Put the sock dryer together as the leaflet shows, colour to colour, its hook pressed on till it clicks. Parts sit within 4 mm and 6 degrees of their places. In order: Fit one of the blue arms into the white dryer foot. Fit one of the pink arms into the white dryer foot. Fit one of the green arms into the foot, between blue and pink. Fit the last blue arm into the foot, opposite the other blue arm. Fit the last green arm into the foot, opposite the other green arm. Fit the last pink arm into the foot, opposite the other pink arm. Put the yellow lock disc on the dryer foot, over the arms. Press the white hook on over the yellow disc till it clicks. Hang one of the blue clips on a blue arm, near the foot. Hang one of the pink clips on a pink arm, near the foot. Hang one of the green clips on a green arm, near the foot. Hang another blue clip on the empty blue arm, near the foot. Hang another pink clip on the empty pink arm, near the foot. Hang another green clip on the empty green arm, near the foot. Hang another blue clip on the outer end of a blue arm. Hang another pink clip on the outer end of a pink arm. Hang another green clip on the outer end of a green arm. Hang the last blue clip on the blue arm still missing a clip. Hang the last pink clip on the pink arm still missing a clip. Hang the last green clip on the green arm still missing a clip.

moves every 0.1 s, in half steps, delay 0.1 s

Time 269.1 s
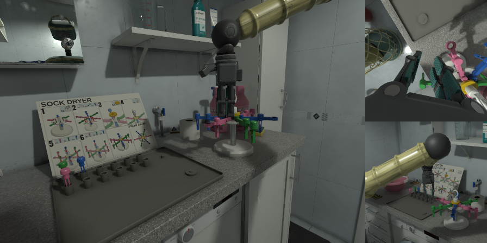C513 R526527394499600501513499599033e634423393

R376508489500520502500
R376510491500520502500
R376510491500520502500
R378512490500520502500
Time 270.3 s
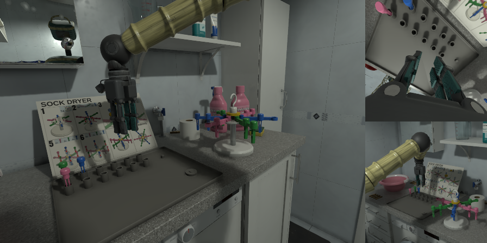C513 R445536387501600500555500584032e554437379

R384526492500514502500
R392530493502512502500
R409534495502510502500
R429536496502506502500
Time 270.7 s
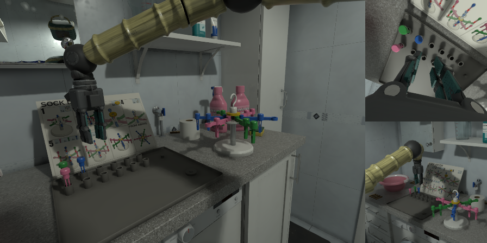C513 R420542385501600499563500578033e532452367

R454532500502504502500
R478524501
R494516503
R500510502
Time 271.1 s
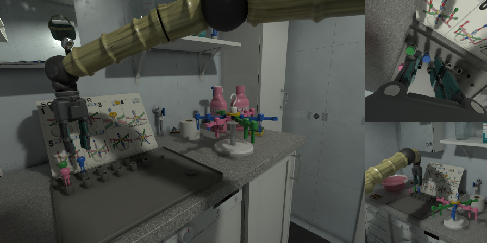C513 R412548385501600499565500576033e526460362

hold
R500502500
hold
hold
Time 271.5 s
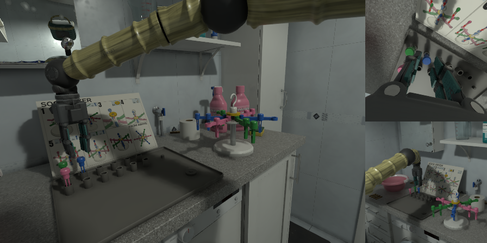C513 R412549385500600500565500576033e526460362

hold
hold
hold
R502500502
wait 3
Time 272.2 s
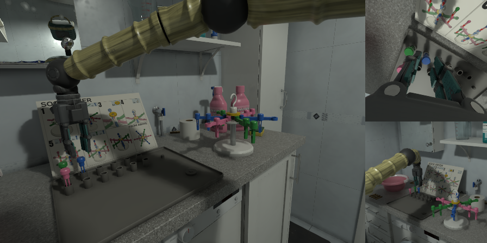C513 R412549385500600500565500576033e526460363

R500512498
R502524498
R502528500
R502526502
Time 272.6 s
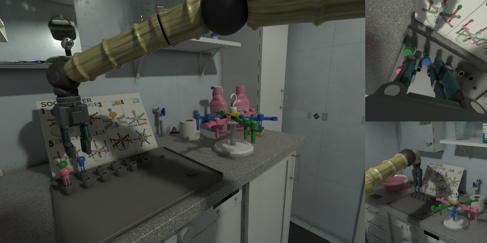C513 R412553385500600500565500576033e526462363

R502518500
R500510498
hold
hold
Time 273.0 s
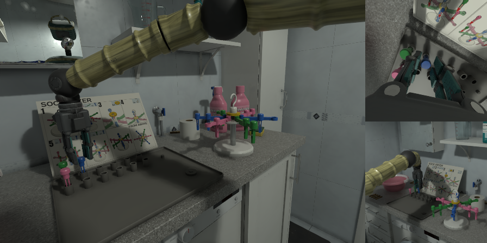C513 R412556385500600500565500576033e525464363

R500500502500500500468
hold
hold
R500498498
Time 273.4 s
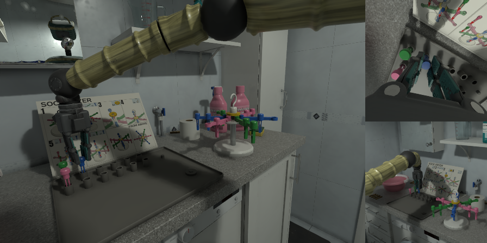C513 R412556385500600500565500576021e525464363

hold
hold
R500500500
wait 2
R500480500
R502460500
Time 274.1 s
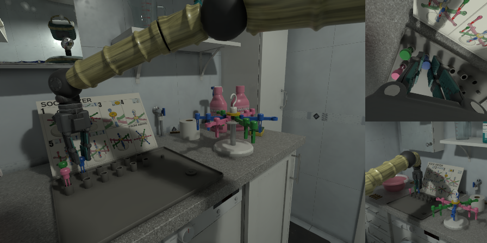C513 R412555385500600500565500576020e526463363

R504442500
R514436500500498500500e517450506
R541434509500492500500
R573436517500484498500
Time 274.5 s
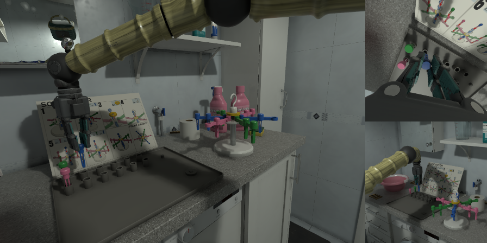C513 R416542386500600501563500578020e531452366

R600442524498476498500
R614450527498472498500
R618458528498466498500
R620462526498462498500
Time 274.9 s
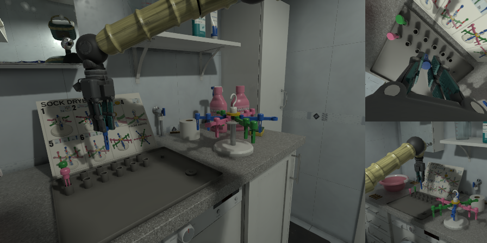C513 R440531392499600501545500589020e554437379

R622466528498460498500
R622470528500456498500
R622472530500454496500
R622472528500452496500
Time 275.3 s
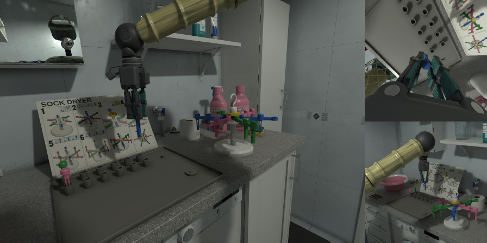C513 R466524397499600501514499599020e581429390

R622474528500450498500
R624474529498448498500
R626476529498446496500
R624478529500446496500
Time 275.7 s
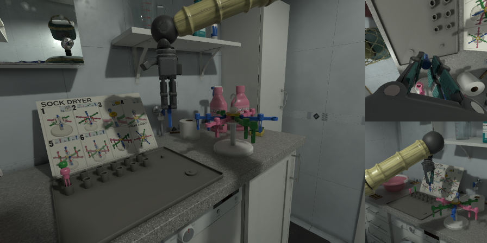C513 R493518403499600500475500597020e610428396

R622480530500448498500
R624478527500446498500
R626478527500448496500
R626480529500448496500
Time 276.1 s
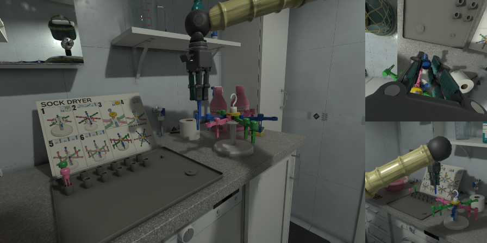C513 R520513409499600500439499580020e638432397

R624482529500448498500
R626482529502450498500
R626482529502454496500
R626484529500456496500
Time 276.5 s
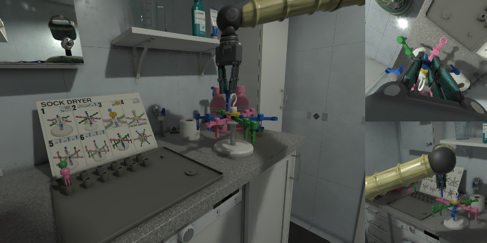C513 R548509416499600501415499552020e666441393

R624488529500458496500
R620492528500462496500
R610496525500470498500
R595500521500476498500
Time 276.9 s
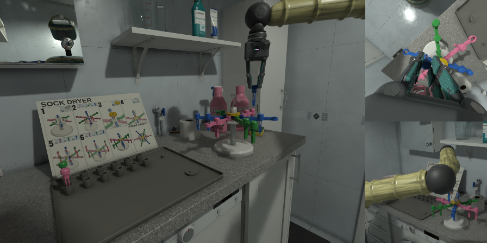C513 R573507422499600500404499527020e689453386

R579504517500482496500
R562510513500486496500
R541514509502490498500
R523514505
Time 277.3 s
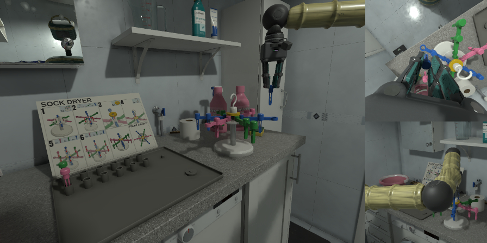C513 R587509424499600500401499515020e699463381

R510510503
R502506500
R500504498
hold
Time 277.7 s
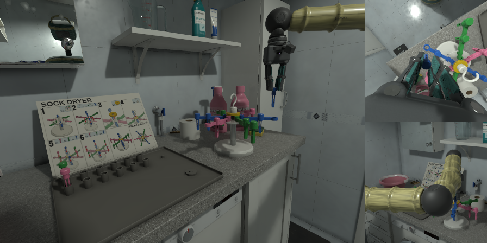C513 R589511425500600500401500515020e700464380

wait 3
R498498498
hold
R498498498
R498498498
R498498498
hold
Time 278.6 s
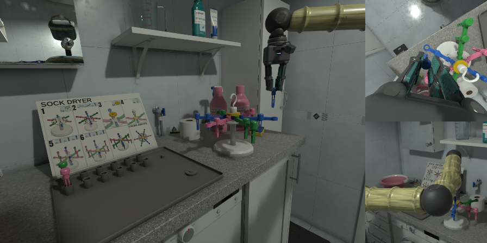C513 R589510425500600500401500515020e700464381

R500500496
R498506486498500500500
R497514478
R497522478
R500528484498500502500
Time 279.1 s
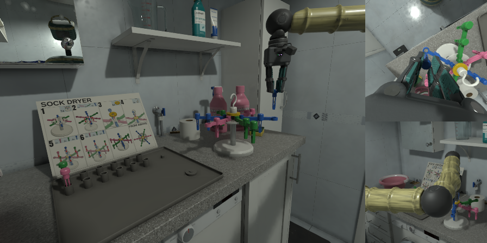C513 R588514421500600500401500515020e701465380

R501536492
R500546496
R498552498
R498554498
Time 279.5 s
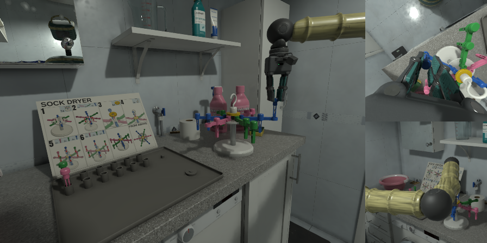C513 R588524421499600498401499515020e702468380

R500548498
R500542498
R500532500
R500522502
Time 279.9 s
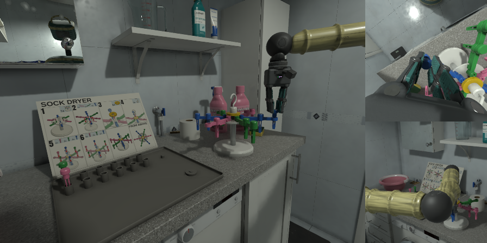C513 R588533421499600499401499515020e702470380

R500514500
R500510498
hold
hold
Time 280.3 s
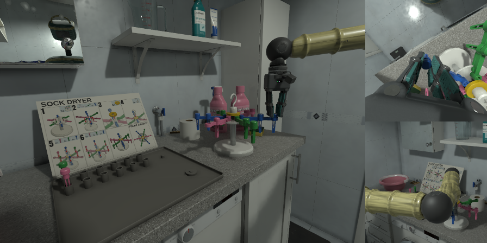C513 R589536421499600499401499515020e702470380

hold
R500498500500498500512
hold
hold
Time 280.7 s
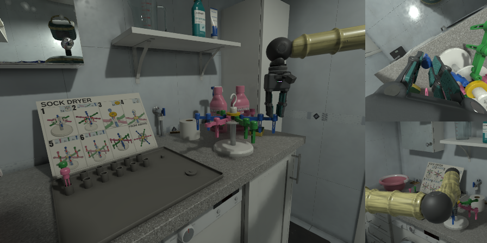C513 R589536421499600499401499514033e702470380

hold
R498490498
R498474496
R483464492
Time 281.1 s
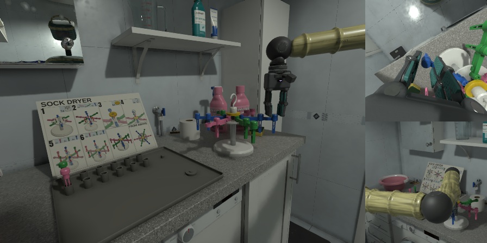C513 R588533421499600499401499514033e702470380

R458464485502498498500
R427472477502496498500
R402482470500494500500e424438539
R387488463500492500500e408440543
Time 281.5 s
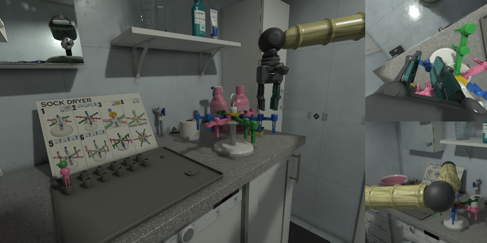C513 R574527417499600499401500512033e690459386

R382494460500490500500
R382498460500490502500
R383502462500488502500
R385504463498488502500
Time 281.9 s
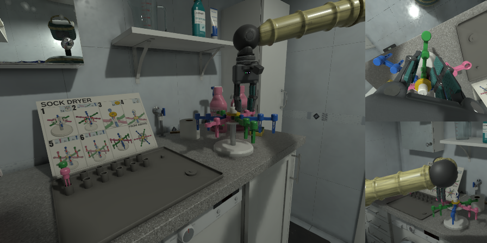C513 R549527408500600500400500504033e666446395

R383506462498486502500
R382506460500486502500
R382506460500486502500
R383508462500486502500
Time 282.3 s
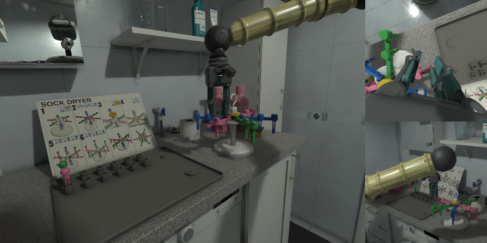C513 R523528400500600499400500494033e639438399

R383510462500486502500
R381510462500486502500
R381508462502484502500e381504496
R385510461502484502500
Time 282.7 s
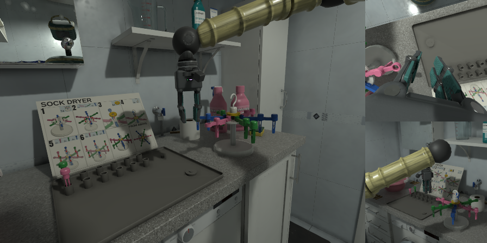C513 R497530392501600499402500483033e612437399

R383512462500486502500
R383512464500486502500
R383512464500486502500
R383514464500486502500
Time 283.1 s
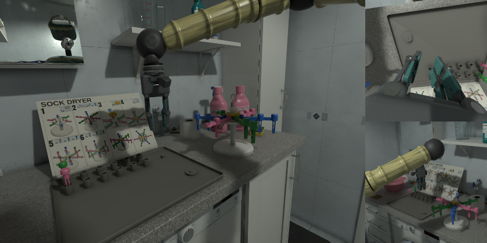C513 R472533385501600499404500472033e586440395

R383514462502486502500
R383516462502488502500
R383516462500488502500
R385520463500488502500
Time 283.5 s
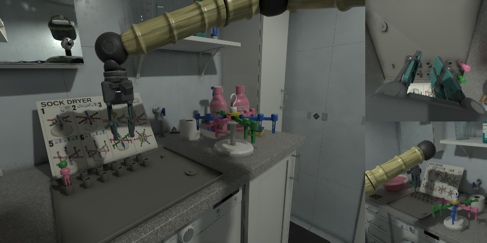C513 R446536376501600499407500463033e561446387

R385522465502490502500
R389524467502492502500
R397526468502492502500
R412530472502494502500
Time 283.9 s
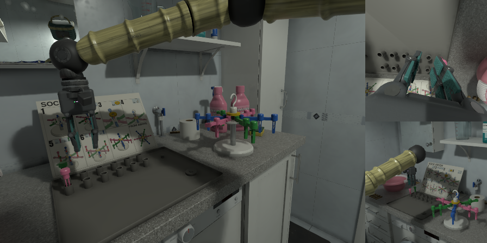C513 R422542369501600499410501457033e538456374

R433530480502496502500
R456528489
R479522496500498504500
R492516501
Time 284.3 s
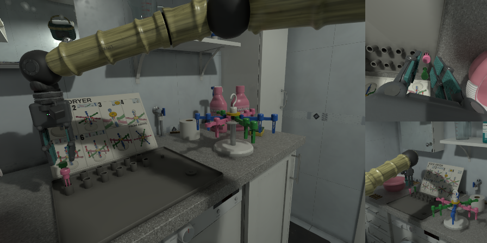C513 R411548365501600500411500455033e529463366

R498510502
R500506500
hold
hold
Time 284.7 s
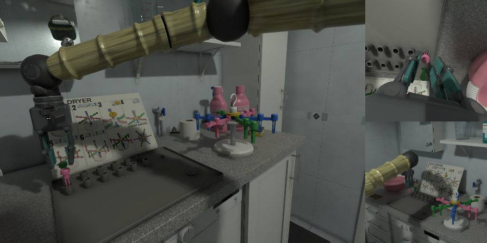C513 R411549365500600500411500454033e529464366

hold
hold
hold
R502500500
hold
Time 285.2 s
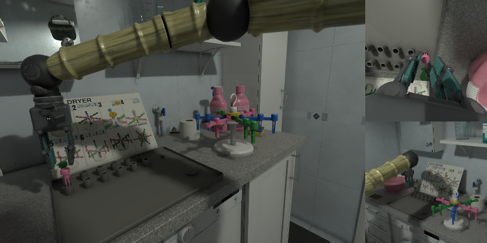C513 R411549366500600500411500454033e529464367

hold
hold
R502512500
R504526502
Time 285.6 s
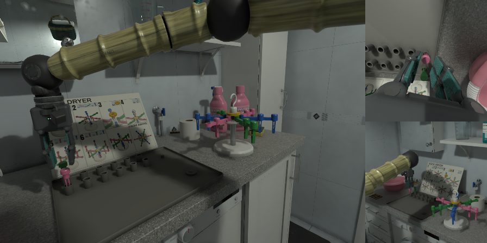C513 R412550366500600500411500454033e529464367

R504530502
R500524500
R500516500
R500510500
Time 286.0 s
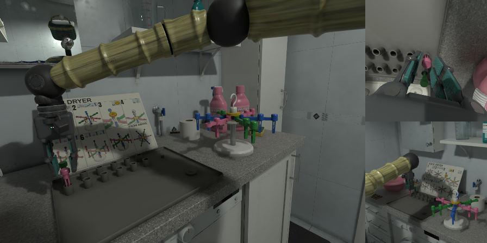C513 R412556366500600500411500454033e529468367

hold
hold
R502500498500500500468
hold
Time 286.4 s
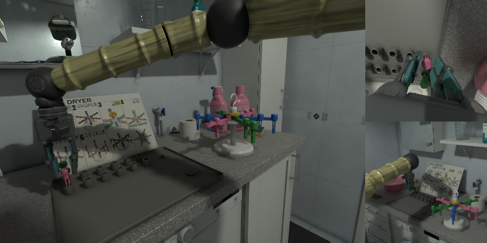C513 R412556366500600500411500454028e529468367

hold
hold
hold
hold
R500482500
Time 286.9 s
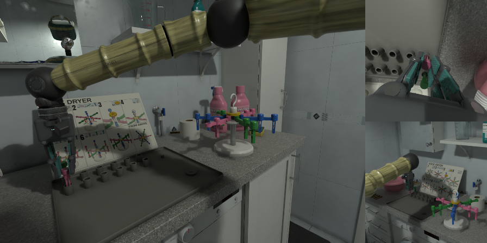C513 R412556366500600500411500454021e529468367

R500462500
R502444502e502462498
R510436503e513454505
R534434514e537450526
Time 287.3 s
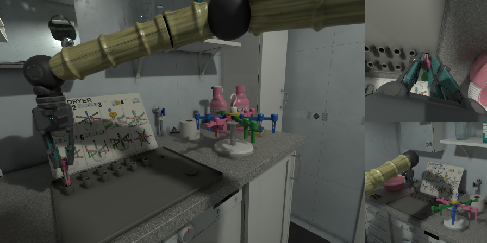C513 R413545366500600500411500454021e531460368

R562438527e562448545
R587440538
R600444544
R604448546500498498500
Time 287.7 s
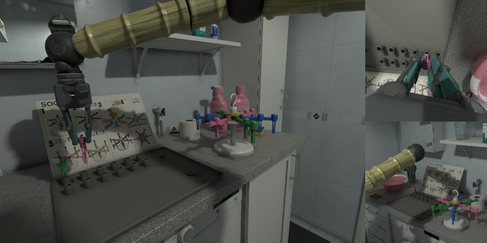C513 R430533374499600500411499454021e548448379

R604452546
R606456546
R608460547
R610462547498498496500
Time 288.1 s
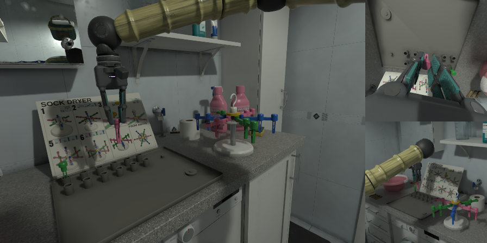C513 R453523384499600501411499454021e572440390

R610462547
R608464547
R610464547500498498500
R612466547
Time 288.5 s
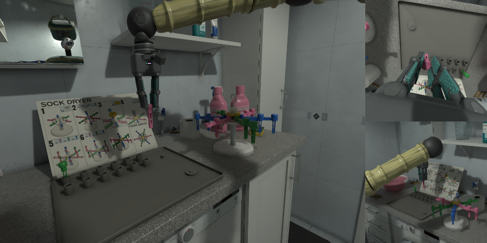C513 R478515394499600500412500452021e596436397

R613466549
R608470547
R606476546500498498500
R596482543
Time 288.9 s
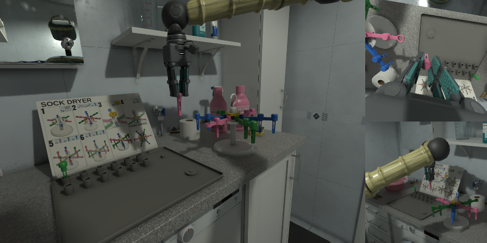C513 R501508404499600500413500452021e621435399

R585490538
R570500530
R553508522
R532512514
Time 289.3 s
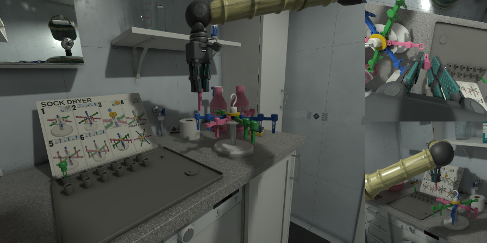C513 R517508411500600500413500451021e636437399

R517514508
R506512503
R502506500
R500502498
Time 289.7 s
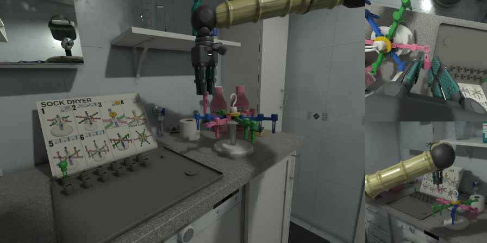C513 R520510412500600500413500451021e639438399

hold
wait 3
R498498498
hold
hold
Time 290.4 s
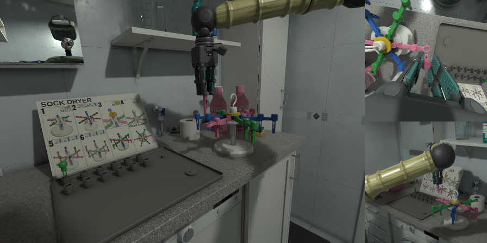C513 R519510412500600500413500451021e638438399

hold
R505508491
R508516485
R508524487
R505532491
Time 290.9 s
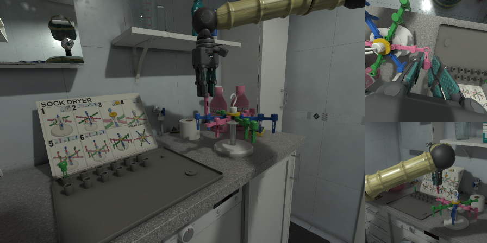C513 R521513410500600500413500451021e640439400

R502542496
R500548498
R500552498
R502554498
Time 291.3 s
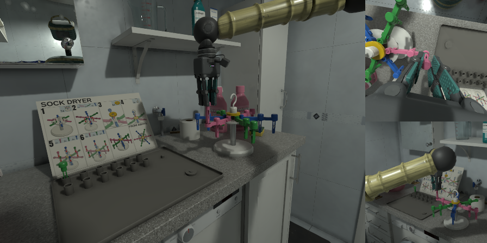C513 R521522410500600500413500451021e639443401

R500550498
R500540500
R500530498
R500524498
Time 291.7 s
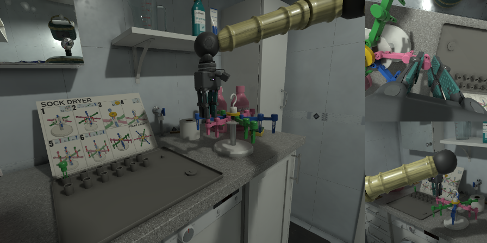C513 R521533410500600500413500451021e638446402

R500516498
R500510498
R500504498
hold
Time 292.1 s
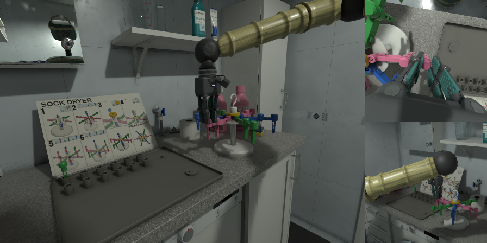C513 R521536409500600500413500451021e637447402

hold
R498498498500500500511
hold
hold
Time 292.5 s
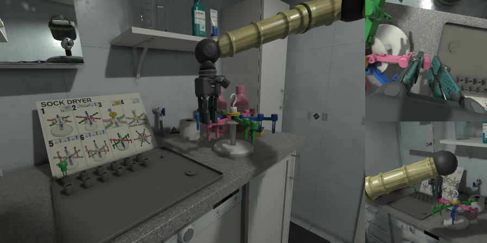C513 R521536409500600500413500451032e637447402

R500500500
R500498500
R498482498
R494464497
R471460489
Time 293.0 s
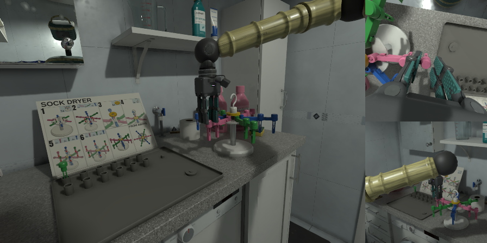C513 R521533409500600500413500451032e637446402

R441466481
R408478475
R388490469
R379498464
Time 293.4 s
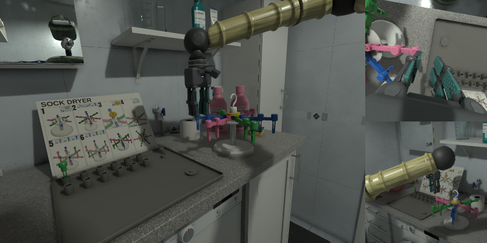C513 R506527405500600500413500451032e619441401

R379504464500502500500
R377508464
R377510466
R379514466502502502500
